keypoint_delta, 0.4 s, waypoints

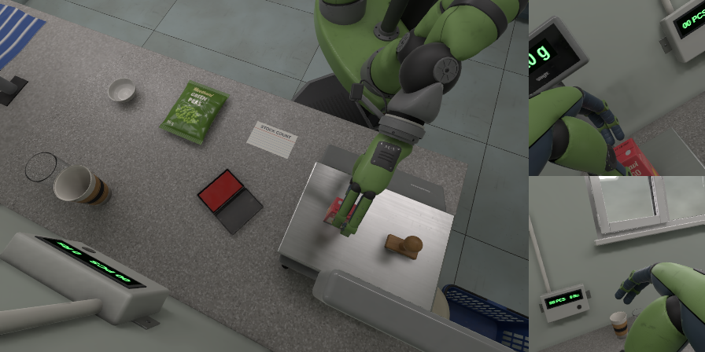R -178 350 599, 11 60 -79, -83 -39 -41, 118, tips 15 -28 141, 23 110 144, 6 110 144. L 128 511 118, -16 93 -33, 40 36 84, 59, tips 15 -4 145, 23 -78 144, 6 -78 144. Camera 714, -5 94 33, 100 5 0

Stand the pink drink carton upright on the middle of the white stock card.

R500500500500500500500500500 L499515498497498496501502505t500497500i500503500m500502500
